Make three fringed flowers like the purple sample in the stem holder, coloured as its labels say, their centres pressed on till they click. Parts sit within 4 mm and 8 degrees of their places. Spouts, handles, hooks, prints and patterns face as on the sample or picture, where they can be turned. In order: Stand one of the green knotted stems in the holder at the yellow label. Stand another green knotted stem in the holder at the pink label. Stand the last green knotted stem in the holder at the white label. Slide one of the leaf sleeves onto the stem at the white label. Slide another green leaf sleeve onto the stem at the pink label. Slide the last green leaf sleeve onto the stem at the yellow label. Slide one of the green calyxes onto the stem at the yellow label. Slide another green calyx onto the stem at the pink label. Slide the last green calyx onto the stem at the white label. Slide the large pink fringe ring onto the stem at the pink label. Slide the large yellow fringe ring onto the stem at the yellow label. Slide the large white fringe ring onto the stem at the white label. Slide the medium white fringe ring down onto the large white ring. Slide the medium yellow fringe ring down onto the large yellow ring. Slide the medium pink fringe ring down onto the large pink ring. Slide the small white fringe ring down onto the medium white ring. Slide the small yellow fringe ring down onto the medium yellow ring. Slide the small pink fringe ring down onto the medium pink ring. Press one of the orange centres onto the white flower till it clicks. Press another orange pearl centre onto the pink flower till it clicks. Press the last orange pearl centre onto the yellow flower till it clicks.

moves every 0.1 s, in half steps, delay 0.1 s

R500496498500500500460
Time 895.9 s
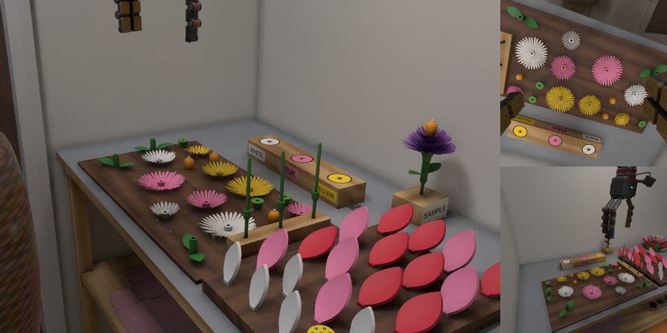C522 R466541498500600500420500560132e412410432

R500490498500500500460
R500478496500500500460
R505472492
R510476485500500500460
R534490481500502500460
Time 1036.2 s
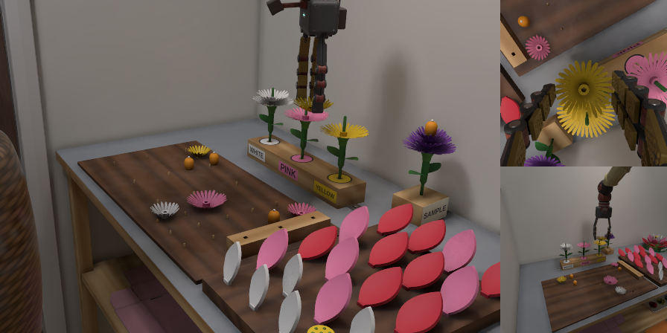C522 R535570513500600501488499599067e461448458

R557502510
R556500507
R548500507
R532498505
R516500502
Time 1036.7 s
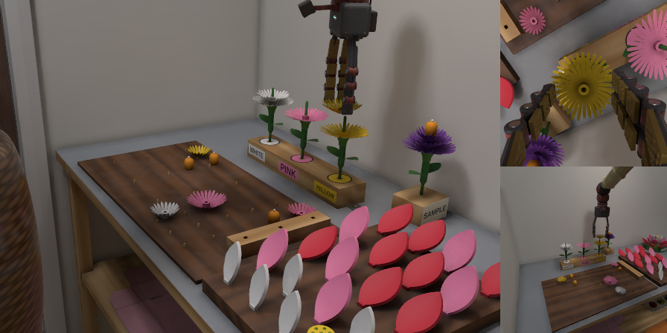C522 R549571516500600500488500599067e469457460

R506502501
R500506500
R498514500
R498516500
R496518498
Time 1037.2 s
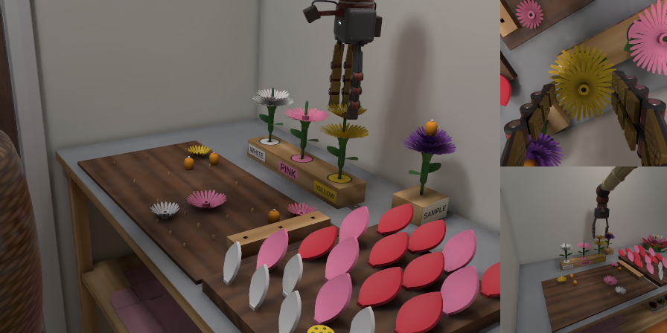C522 R551574516500600501488499599067e471461461

R494520495
R494520495
R496516496
R498510498
R496504498500500500521
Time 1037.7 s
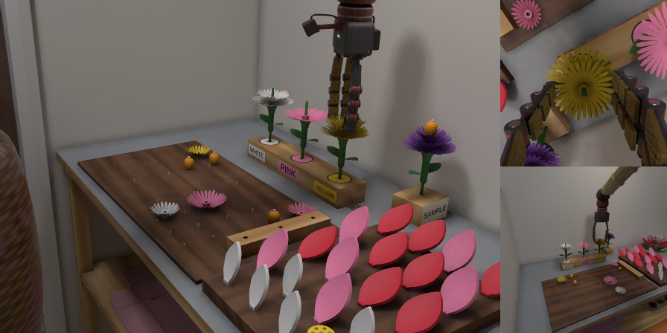C522 R551579515500600501488499599067e472463462

R496500500
hold
hold
hold
hold
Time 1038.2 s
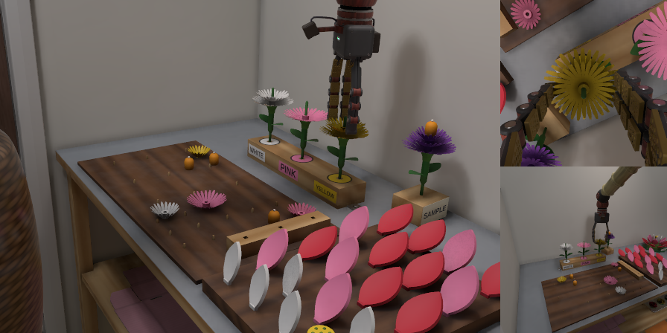C522 R551580515500600501488499599077e472464462

hold
hold
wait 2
R484490496
R469484493
R439484486500498500500
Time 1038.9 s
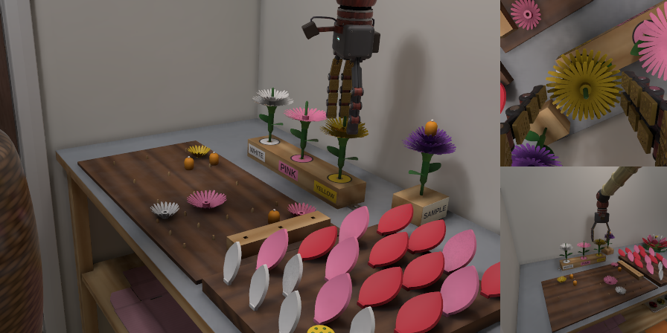C522 R550580515500600500488500599088e472463462

R416494480500496500500
R398510474500492500500
R396524474498490500500
R396534472498486500500
R398540472500486500500
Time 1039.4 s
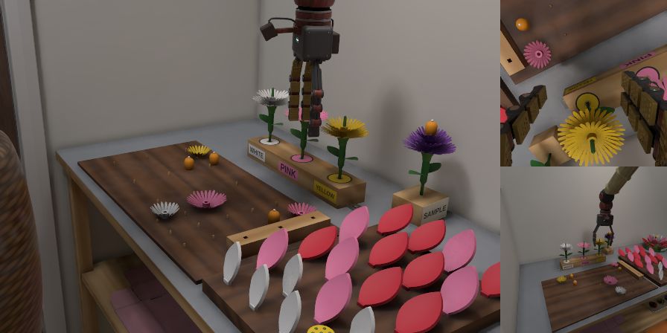C522 R529581510501600500483500599088e461450459

R400542470500486502500
R403544468500484502500
R402548470500484502500
R404550470500486502500
R410550473500488500500
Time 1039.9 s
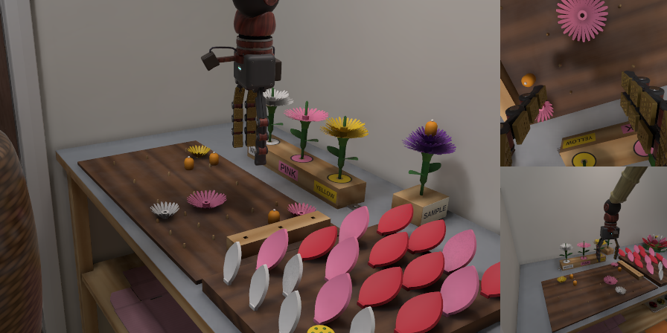C522 R504594503501600500470500595088e451444458

R420546474500488500500
R440536480
R461522488
R482508494
hold
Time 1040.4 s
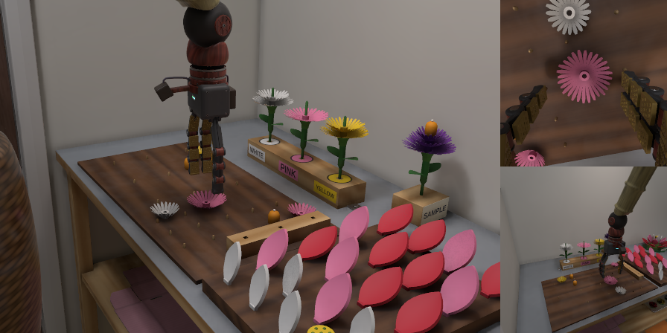C522 R486605497501600500462500593088e447445460

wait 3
R500498498
hold
hold
R500496498
hold
hold
R498512498
R498528500
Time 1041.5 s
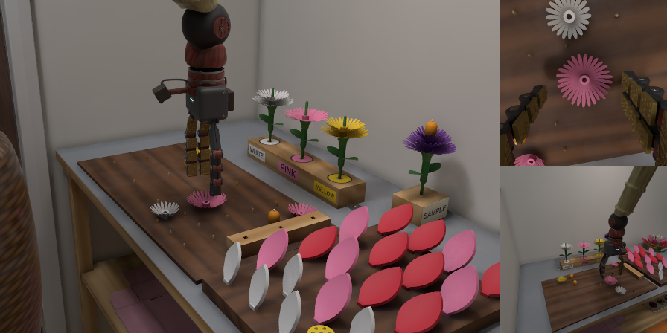C522 R486605497500600500462500593088e447445460

R498536500
R500532500
R500520498
R498510498
hold
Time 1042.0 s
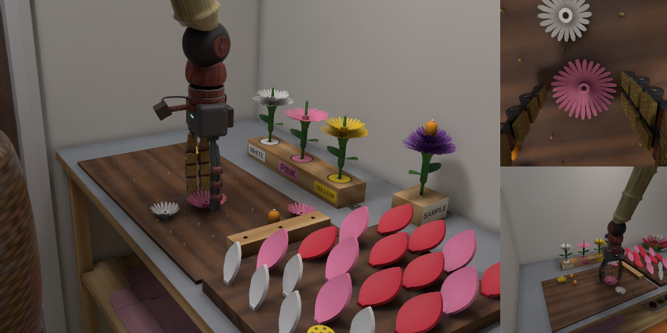C522 R485613497500600500462500593088e450451463

R498498498
R500498498500500500478
hold
hold
hold
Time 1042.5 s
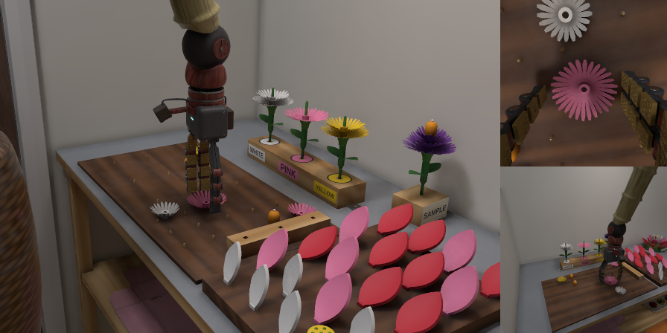C522 R486614497500600500463500593088e450452463

R498496498
hold
hold
hold
hold
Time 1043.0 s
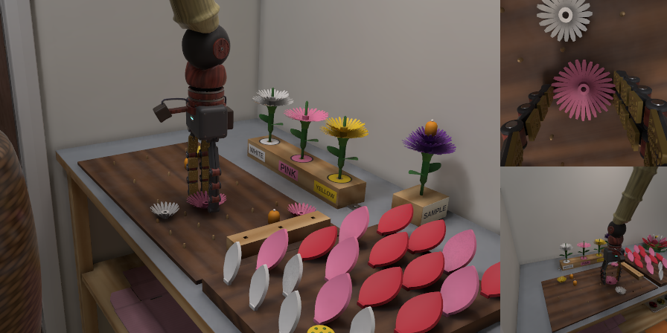C522 R486614497500600500463500593070e450452463

hold
hold
R500482500
R502462502
R516434518502498500500
